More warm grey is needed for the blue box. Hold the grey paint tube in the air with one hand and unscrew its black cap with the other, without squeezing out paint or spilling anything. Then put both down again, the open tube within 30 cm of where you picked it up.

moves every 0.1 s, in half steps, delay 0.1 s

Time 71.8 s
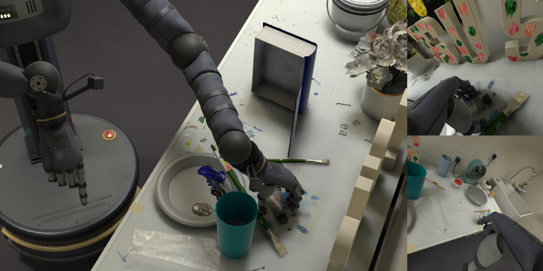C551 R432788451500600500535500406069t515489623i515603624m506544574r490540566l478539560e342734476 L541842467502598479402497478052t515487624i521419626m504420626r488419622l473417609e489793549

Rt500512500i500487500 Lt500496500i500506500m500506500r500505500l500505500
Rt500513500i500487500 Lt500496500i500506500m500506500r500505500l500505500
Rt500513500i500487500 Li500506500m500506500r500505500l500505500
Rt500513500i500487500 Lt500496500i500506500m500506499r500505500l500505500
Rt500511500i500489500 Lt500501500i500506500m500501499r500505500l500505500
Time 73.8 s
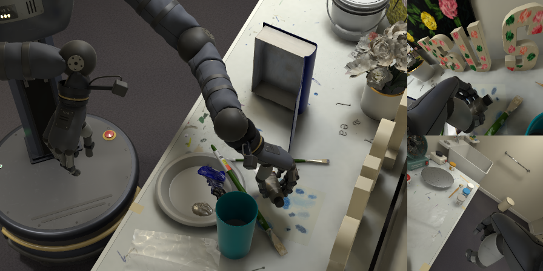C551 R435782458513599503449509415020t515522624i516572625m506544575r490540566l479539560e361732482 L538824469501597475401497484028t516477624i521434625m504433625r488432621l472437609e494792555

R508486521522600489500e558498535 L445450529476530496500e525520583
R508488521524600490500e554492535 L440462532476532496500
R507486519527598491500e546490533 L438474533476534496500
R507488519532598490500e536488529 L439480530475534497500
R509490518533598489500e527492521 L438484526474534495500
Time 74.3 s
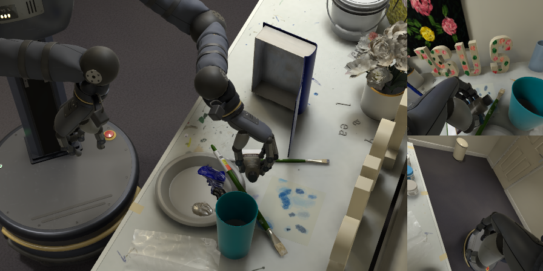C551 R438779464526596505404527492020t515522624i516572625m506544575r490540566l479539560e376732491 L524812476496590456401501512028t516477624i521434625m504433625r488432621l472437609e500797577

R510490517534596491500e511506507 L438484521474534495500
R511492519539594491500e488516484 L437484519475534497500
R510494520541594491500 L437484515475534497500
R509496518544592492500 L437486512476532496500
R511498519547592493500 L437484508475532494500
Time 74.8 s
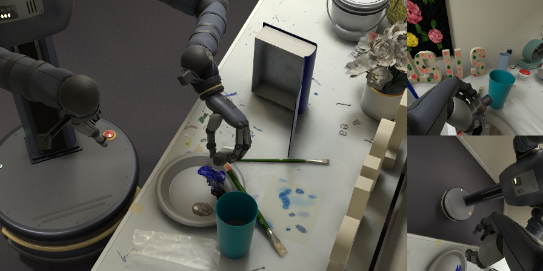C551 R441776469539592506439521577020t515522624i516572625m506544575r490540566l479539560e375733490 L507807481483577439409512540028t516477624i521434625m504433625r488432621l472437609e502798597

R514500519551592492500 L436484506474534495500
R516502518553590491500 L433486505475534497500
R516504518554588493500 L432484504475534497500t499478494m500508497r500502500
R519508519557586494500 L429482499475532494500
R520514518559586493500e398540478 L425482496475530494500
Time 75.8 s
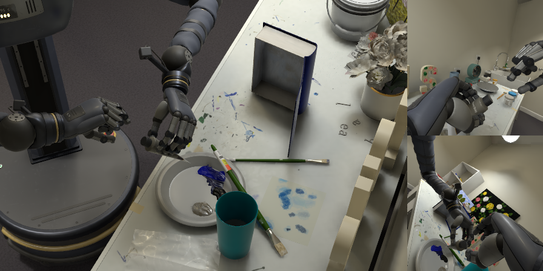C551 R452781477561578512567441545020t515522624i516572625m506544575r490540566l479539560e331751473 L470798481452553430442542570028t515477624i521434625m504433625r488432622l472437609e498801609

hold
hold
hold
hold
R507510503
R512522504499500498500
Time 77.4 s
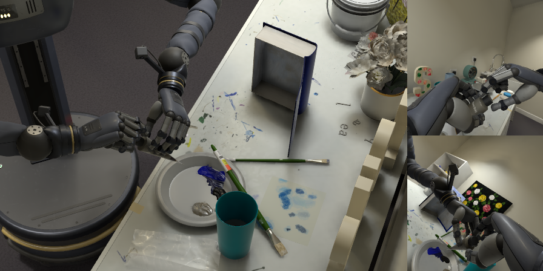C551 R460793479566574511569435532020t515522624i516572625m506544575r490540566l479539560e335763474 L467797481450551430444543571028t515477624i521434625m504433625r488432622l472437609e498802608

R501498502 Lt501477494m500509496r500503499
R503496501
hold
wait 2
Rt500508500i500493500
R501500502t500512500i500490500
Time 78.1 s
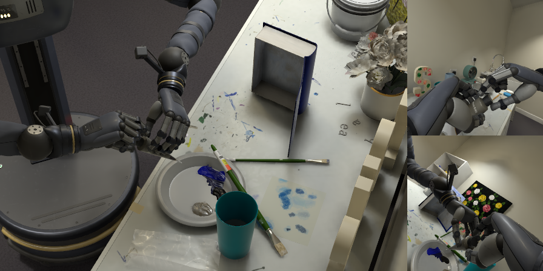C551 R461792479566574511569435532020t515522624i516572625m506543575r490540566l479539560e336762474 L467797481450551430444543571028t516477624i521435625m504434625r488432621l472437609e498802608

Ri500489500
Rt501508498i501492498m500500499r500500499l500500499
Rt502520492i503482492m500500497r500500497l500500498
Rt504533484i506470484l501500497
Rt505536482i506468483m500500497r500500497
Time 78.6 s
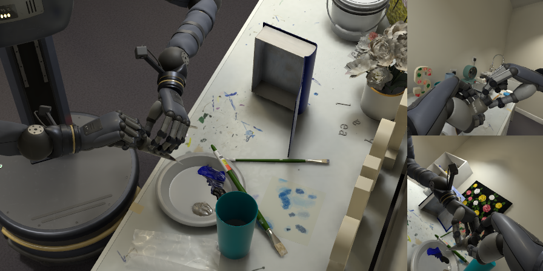C551 R461792479566574511569435532006t515532624i516562624m506544573r490540564l479539558e336762474 L467797481450551430444543571028t516477624i521435625m503434625r488432621l472437609e498802608

Rt505537482i507466482m500500497r500500497l501501497
R500498500495494499500i507466482m500500497r500500497
R499498498485484498500m500500497r500500497l500500498
R499498498476474496500t505537481m500500497r500500497l500500498
R500498500471468494500t504536482i506467483m500500497l500500498
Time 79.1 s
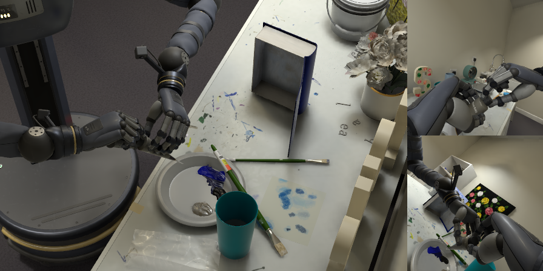C551 R461792479566575511565437542005t516533624i516561624m506544569r490540560l479540555e337763474 L467797481450551430444543571028t516477624i521435625m503434625r488433621l472437609e498802608

R500498500469464495500
R501498502466462495500t501533483i506467483m500500497r500501498l500501498
R501500502465460496500t499532485i506467483m500500497 L500500500
R498500501464458494500t497530486i506468484 Lt499476493i500510497m501507497r499501500
R498498501464458494500m500501498r499501499l500501499
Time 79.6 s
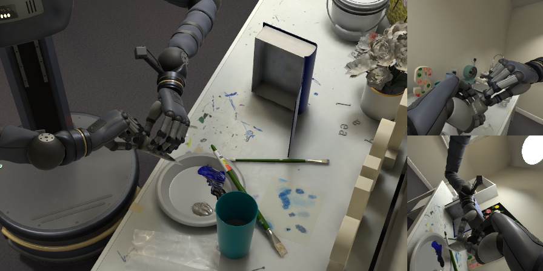C551 R461792479566575511542452577004t521534623i515562625m506544564r490541557l478541552e346762475 L467798481450551430444543571028t516478624i521436625m504435624r488433621l472437609e497802608

R498500501464458494500t496529486
R498500501470466497500r499501499
Rr500502499
R498498501497496499500t499529487
hold
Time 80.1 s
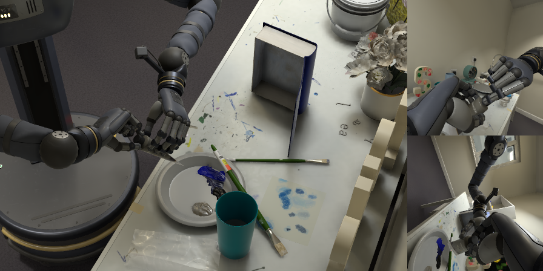C551 R461792479566575511517471594005t515534623i515562625m506545563r490543556l478542551e355758478 L467797481450551430444543571028t516477624i522435625m504434624r487432621l472437609e498802608

hold
R500500500485484498500t502524491i505474489 L500500500502502499500t499480495i499509498m500507498r501502500
R500500500469466495500t502520493i504479492 L500500500504506500500t499483496i499508498m500506498
R502498499454450493500t502517494i503482493 L502500499507508500500t498484496i499507498
R502498499445440491500t502516495i503484494 L502498499507510500500t498485497m501506498
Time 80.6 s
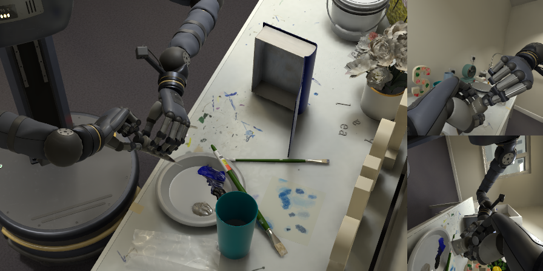C551 R461792479566574511500485599006t513533624i516562625m506545563r490543556l478542551e359756479 L467798481448553432446541573028t516477624i521434625m504434624r487432622l472437609e499800607

R500498500443436490500t502514496i502486495 L500498500508510502500t498486497i500506498
R498498501441436491500t501513496i502487496 L500498500510510501500t498487497
R498498501441434491500t501512496i502488496 L499498498510510501500m500505499
R500498500441434491500t501511496 L502498499507510500500
R500500500441434491500t501511497i501489497 L502498499508510502500i500505499
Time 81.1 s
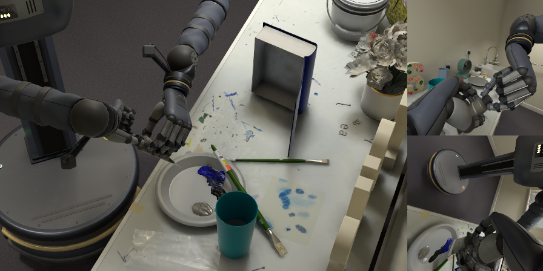C551 R461792479566574511442541570006t514532624i516562625m506545563r490543556l478542551e373744486 L467798481442557443453534582029t515478624i521434625m504433625r488432622l472437609e508786604

R500500500441434491500e499472505 L502498499508510502500
R497498499443436490500t501511497e489480497 L499498498510510501500t499487497e521456488
R497498499443436490500e483484491 L499498498510510501500
R498498501442434489500e478486487 L502498499507510500500
R500498500442434489500e475494485 L502500499508510502500
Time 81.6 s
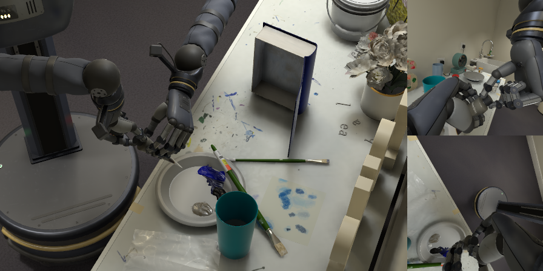C551 R460792479566574511425567496007t514532624i515562625m506545562r490543556l478542551e370738485 L467798480436561453461527588030t515478624i521434625m504433625r488432622l472437609e513776601

R500498500441436491500e470496485 L502498499510508501500
R499498498441436491500e469502484 L501498497510508501500
R497500499443436490500 L501500497508510502500e504488488
R497500499443434490500 L501500497508510502500
R497498499442434489500t501510497i502490497 L501498497508510502500
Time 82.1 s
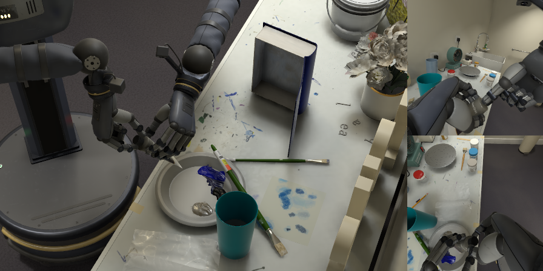C551 R461792479566575511451553431007t514532624i515562625m506545562r490543556l478542551e364738482 L468798480432563463467520592030t515478624i521434625m504433625r488432622l472437609e514773598

R498498501442436489500 L499498498508510502500
R498498501443436490500 L502498499507510500500
R499498498443434490500 L501500497509510499500
R499498498443434490500 L499500498510510501500
R497498499442436489500 L499498498508510502500
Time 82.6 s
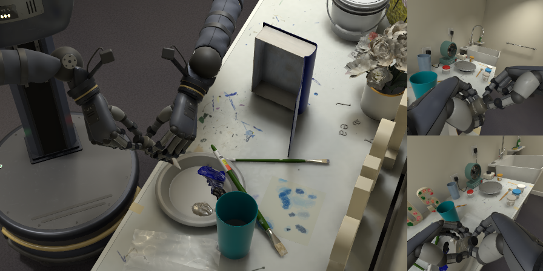C551 R461792479565575511509507401007t515532624i516562625m506545562r490543556l478542551e353734479 L467798480428565474476512596030t515478624i521434625m504433625r488432622l472437609e514773595

R497498499442434489500 L501498497508510502500t500487498
R500500500444436489500e446544481 L501500497508510502500
R500500500455446492500e440608478 L501500497507508500500
R498500497465460493500e440638485 L501500497505506501500
R496500493470466493500e454614497 L501498497504504500500i499503499m500504498
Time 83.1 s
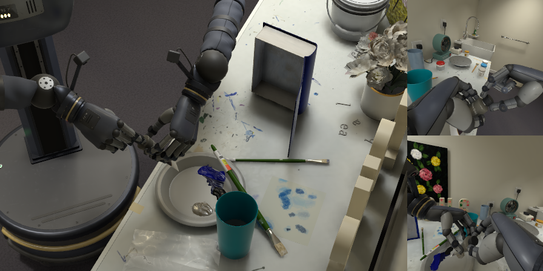C551 R461791480565575511557461428007t514532624i516563625m506545562r490543556l478542551e340745474 L467797480426565485484505599030t515480625i521435625m504434625r488432622l472437609e513775590

R497500495467462492500e466568502 L500500500504504500500
R501498497457450491500e475530501 L502500499507506500500
R501500497447440490500 L502500499508510502500
R498500497444434489500 L501498497508510502500
R498498497447438490500e517444497 L501498497508510502500
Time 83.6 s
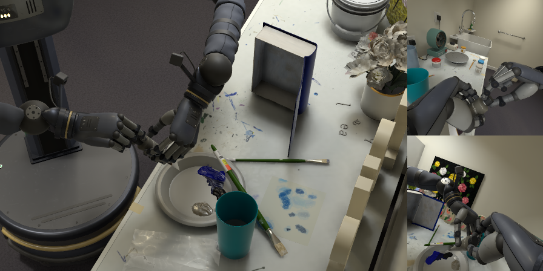C551 R460792480565575511576436488007t514532624i516563625m506545562r490543556l478542551e332757473 L467798480424565495491498600030t515479625i520434625m504433624r488432622l472437609e512775586

R499498498457450491500e528440500 L499498498507508500500e498504485
R499496498470466493500t502510497 L500498500504504500500
R497492499485482498500e511464503 L500498500503502501500
R495492499e505478501
Re503488501
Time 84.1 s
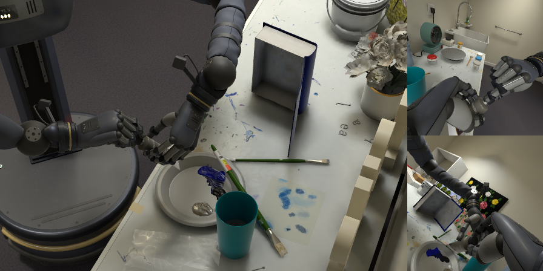C551 R460791479566575511571434524007t515532624i516563625m506545562r490543556l478542551e337747473 L467798480424565500495494600030t515479625i520434625m504433624r488432622l472437609e512776583

R497500499
hold
hold
R492492498
R482488494e484480500 L503500501
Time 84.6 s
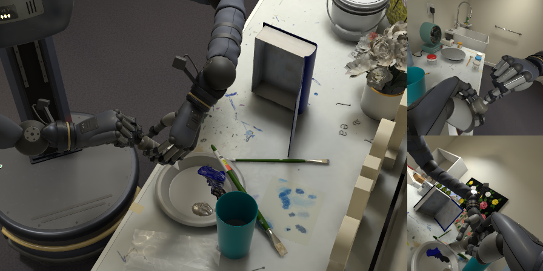C551 R459790479566575511571434524007t515532624i516563625m506545562r490543556l478542551e337746473 L467797480424565500495494600030t515479625i520434625m504433624r488432622l472437609e512776583

R480502482503504501500e488484500 L513502502
R483522473506508506500e500492500 L525506503500498500500
R495540468514520515500e508490502 L548514506502490496500
R507546473522532524500e520494502 L568518508508480493500
R511546479524538528500 L586520511514462489500
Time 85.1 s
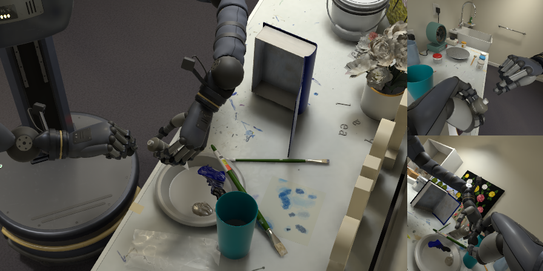C551 R456795473561579510578438511007t515532624i516563625m506545562r490543556l478542551e335743474 L475800480425566498490493599030t515479625i520434625m504433624r488432622l472437609e512776585

R511542484524540528500 L593522511520448483500
R510538485522542529500 L589522507521442480500
R511536487519544528500 L581522502522442482500
R511534487517544527500 L575520497522440482500
R512536488515544528500 L571518494522440482500
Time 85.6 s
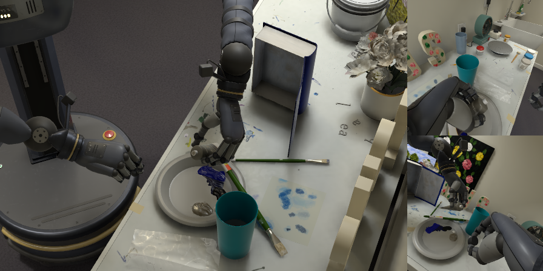C551 R458807469542590508587462468007t515532624i516563625m506545562r490543556l478542551e341744474 L499806482441578478444480581030t515479625i520434625m504433624r488432622l472437609e515768593

R512534488512546528500t502510497 L569518491521440480500e500494469
R510536489509548527500 L569518486521440480500e497500453
R507536489507548526500 L567518480524440481500e491510435
R508538490507548526500 L566520474524442481500e486512422
R510542489504548526500 L567524469524442481500e478512406
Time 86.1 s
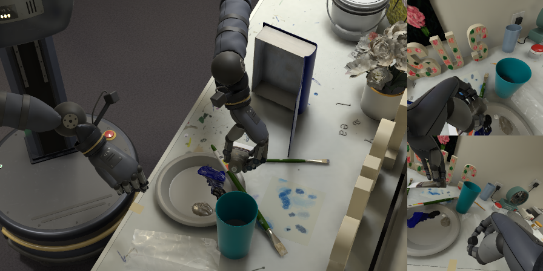C551 R460818465519598504568490427007t516532624i516563625m506545562r490543556l478542551e357748478 L521812477474592471406483530030t515478625i520434625m504433624r488432622l472437609e513769580

R510546489501548525500e570540530 L570532465522440482500e469512395
R509552492498548524500e568564536 L566552462522442482500e457516386
R508562493497546523500e566576544 L562570463520446483500
R506566494498530515500e547578539 L546580472514464489500
R501566495e520572525 L530582484508482493500
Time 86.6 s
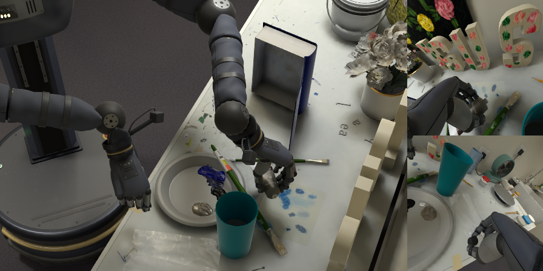C551 R462833463500600501535500406007t516532624i516563625m506545562r490543556l478542551e374763488 L539827468499598481402495481030t516478625i520434625m504433624r488432622l472437609e502773553

R498554497e502562515 L515572493
R500538500e498550513 L505554497t499486496i501505499m500504499
R500526500e499536510 L500536500
R500518500e500524507 L497524499
R500508500e498512504 L500512500
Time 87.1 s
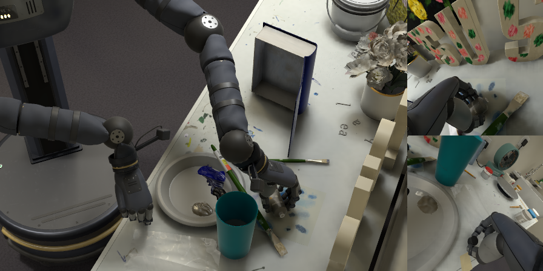C551 R462842462500600500535500406007t516532624i516563625m506545562r490543556l478542551e374774491 L541840468501598482402497479030t516478624i521434625m504433625r488432622l472437609e497778549

hold
L498500501
R500500500
hold
Rt501507498i501491497 Lt499490498i500504499m501504499
Rt500503499i500497499 Lt500496500i500502500m500501500r500501500
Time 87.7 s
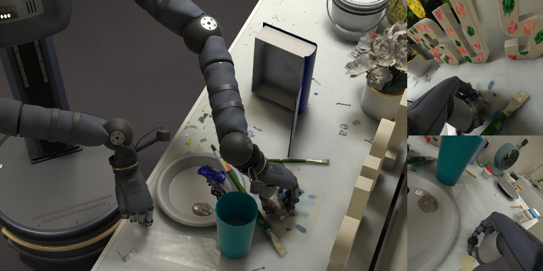C551 R462843462500600500535500406007t516532624i516563625m506545562r490543556l478542551e374776491 L541841467501598482402497479030t516478624i522433625m504433625r488432622l472437609e497778548

Rt500499500i500501500 Lt500501500i500499500m500499500r500499500l500499500
Rt500498500i500502500 Lt500502500i500498500m500498500r500498500l500498500
Rt500497500i500503500 Lt500503500i500497500m500497500r500496500l500496500
Rt500496500i500504500 Lt500503500i500496500m500496500r500495500l500495500
Rt500491500i500509500m500499505r500499502l500499501 Lt500508500i500488500m500490500r500488500l500485500
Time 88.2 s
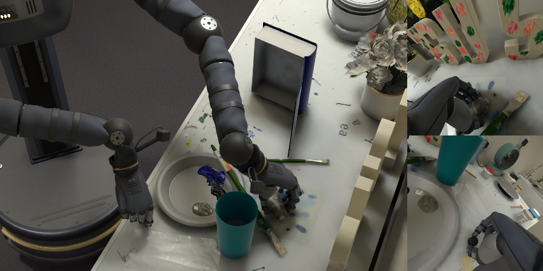C551 R462843462500600500535500406010t516529624i516565625m506545562r490543556l478542551e374776491 L541841467501598482402497479035t516481624i522431626m504431625r488430622l472435609e497778548

Rm500498507r500498506l501498505 Lt500506500i500490500r500491499l500485500
Rt499494500m500499509r500498504l500499504 Lt499503500m500493500l500488500
Ri499502500m500500506r500497504l500499503
Rm500500504r500499505l501498503 Li499499500
Rt500499500m500500503
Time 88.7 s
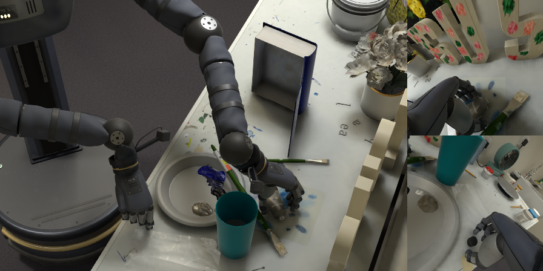C551 R462843462500600500535500406023t515520624i516573625m506543571r490541561l478540555e374776491 L541841467501598482402497479052t515487624i522420626m504420625r487419621l472418609e497778548

R500498500l501499503 L500498500
R498486501r500500502 L500486500
R498468501r500500501 L498468501
R498448501l500501501 L497448502
R496432505 L495432503
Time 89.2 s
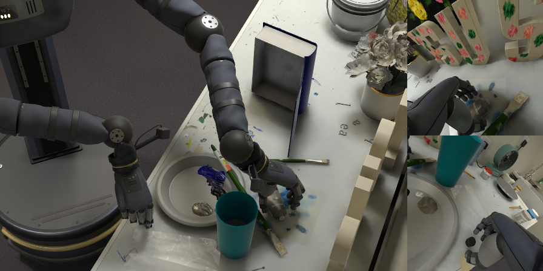C551 R462839462500600500535500406024t515520624i515574625m506543574r490540566l479538559e373772489 L541837468501598482402497479052t515487624i521420626m504420625r487419621l472417609e499776550

R492420510 L490420506
R490414515 L486414511
R489424516 L482422513
R489440516 L484438512e515474514
R492466510 L491466508e510482508
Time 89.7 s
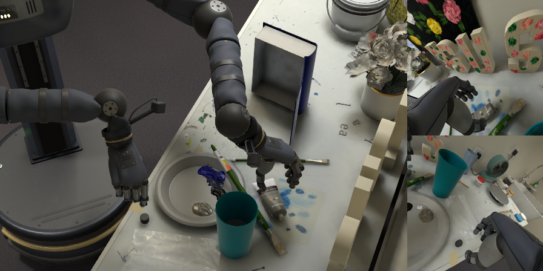C551 R460820465500600500535500406024t515520624i515574625m506543574r490540566l479539559e370763485 L538818470501598482402497479052t515487624i521420626m504420625r487419621l472417609e503770554

hold
R500500500
hold
hold
hold
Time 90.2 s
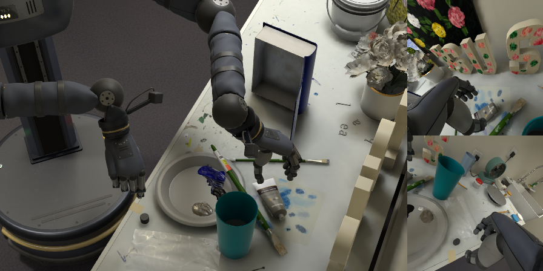C551 R459816466500600500535500406024t515520624i515574625m506543574r490540566l479539559e369761484 L537814470501598482402497479052t515487624i521420626m504420625r487419621l472417609e504768555

hold
hold
hold
hold
hold
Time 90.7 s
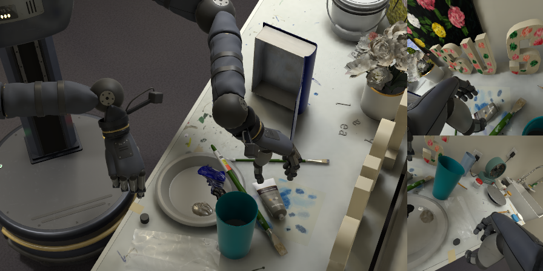C551 R459816466500600500535500406024t515520624i515574625m506543574r490540566l479539559e369761484 L537814470501598482402497479052t515487624i521420626m504420625r487419621l472417609e504768555

hold
hold
hold
hold
hold
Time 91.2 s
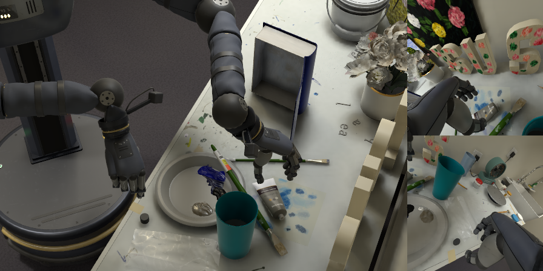C551 R459816466500600500535500406024t515520624i515574625m506543574r490540566l479539559e369761484 L537814470501598482402497479052t515487624i521420626m504420625r487419621l472417609e504768555

done
